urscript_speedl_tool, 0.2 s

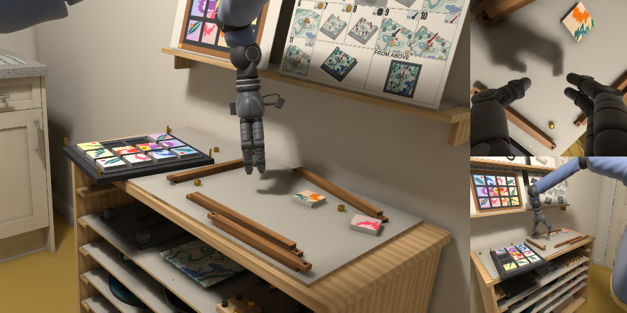R 77 421 1176, 16 97 -19, -6 -18 -98, 64, tips 0 -44 177, 15 43 178, -15 43 178. Base. Camera 493, 2 33 94, 100 -7 0

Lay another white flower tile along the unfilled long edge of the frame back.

speedl(in_tool([0.194, 0.096, 0.051, 0.21, -0.27, 1.12]), a=5)
rq_move(146)
set_thumb([0.000, 0.000, 0.000])
set_index([0.000, 0.000, 0.000])
set_middle([0.000, 0.000, 0.000])
set_base([0.000, 0.000, 0.00])
